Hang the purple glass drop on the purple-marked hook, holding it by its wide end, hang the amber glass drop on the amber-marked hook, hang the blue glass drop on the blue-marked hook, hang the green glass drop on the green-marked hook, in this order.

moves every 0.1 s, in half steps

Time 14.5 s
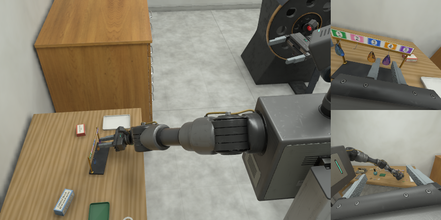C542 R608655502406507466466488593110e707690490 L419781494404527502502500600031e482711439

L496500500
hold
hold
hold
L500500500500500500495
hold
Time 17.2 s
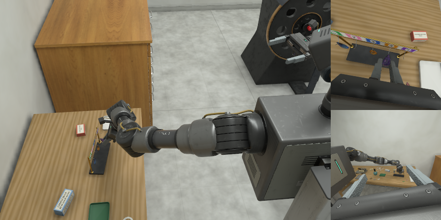C542 R608655502406507466466488593110e707690490 L425778494446584502502500600021e472704430

L516482519
L514486542500500500500
L505494555
L497504547
L490508525
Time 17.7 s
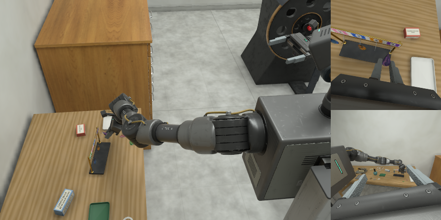C542 R608655502406507466466488593110e707690490 L427777504447584501502500600021e476702439

L493506508
L496502500
hold
hold
hold
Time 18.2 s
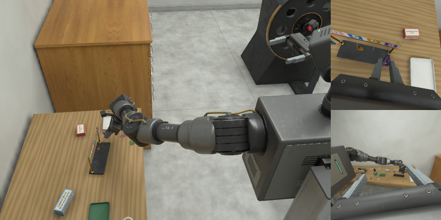C542 R608655502406507466466488593110e707689490 L426778504446584501502500600021e477702440

L500500500499500512500
L500498500500500522500
L500500500500500527500
L500500500499500525500
L500500500499500516500
